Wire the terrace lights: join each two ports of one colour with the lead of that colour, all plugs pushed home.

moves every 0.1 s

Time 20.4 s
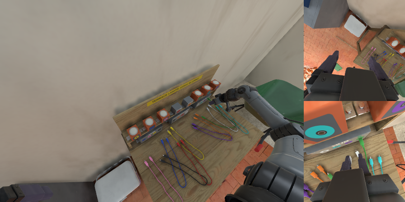C553 R630678382492591541593492536025e638602282 L435580233500600500552500585094e411511160

R492498480496510508500
R494500486497507505500
R496500492498504503500
hold
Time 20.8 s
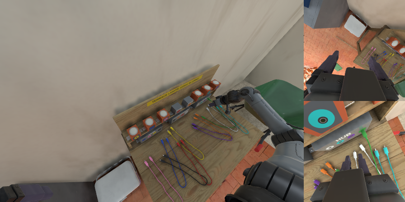C553 R628678376490592538596500527025e639606277 L435580233500600500552500585094e412511160

R500500499500500501500
R500500500
hold
R500502500
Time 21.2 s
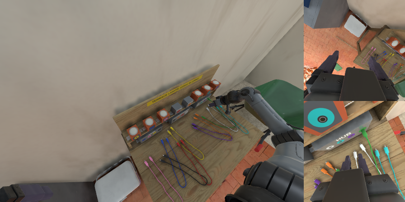C553 R628678376489592538596500527025e639606277 L435580233500600500552500585094e412511160

R500508500
R500517500500501500500
R500525500
R500528500500501500500
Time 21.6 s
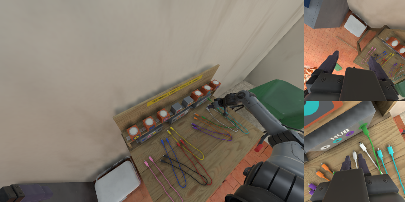C553 R628687376489592538597500526025e638608277 L435580233500600500552500585094e412511160

R500525499
R500520500
R500516500
R500510500
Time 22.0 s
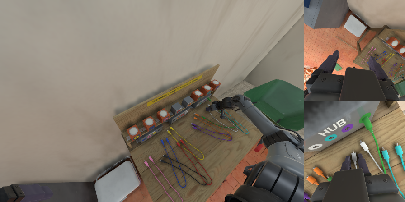C553 R628695376489592538597500526025e636612278 L435580233500600500552500585094e412511160

hold
hold
R500501500500500500475
hold
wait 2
